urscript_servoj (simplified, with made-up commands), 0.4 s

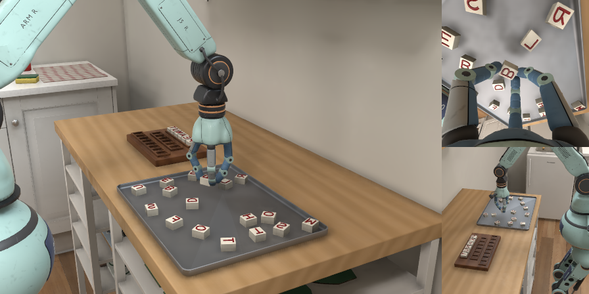R joints 1 30 109 0 36 59, 467 -11 933, -1 0 -100, 49 -87 0, 21, tips 0 -34 147, 9 6 147, -9 6 147. Torso joints 310. Base. Camera 1 -952 1377, 43 84 -33, 89 -46 -1
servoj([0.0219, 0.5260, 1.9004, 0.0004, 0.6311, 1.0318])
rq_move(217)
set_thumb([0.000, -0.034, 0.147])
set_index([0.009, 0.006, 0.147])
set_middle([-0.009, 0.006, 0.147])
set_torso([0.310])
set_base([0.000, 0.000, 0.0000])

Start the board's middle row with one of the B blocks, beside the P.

servoj([-0.1613, 0.5203, 1.8160, -0.0194, 0.7243, 0.9162])
rq_move(244)
set_thumb([0.000, -0.028, 0.145])
set_index([0.006, 0.002, 0.145])
set_middle([-0.006, 0.001, 0.145])
set_base([0.000, 0.000, 0.0001])
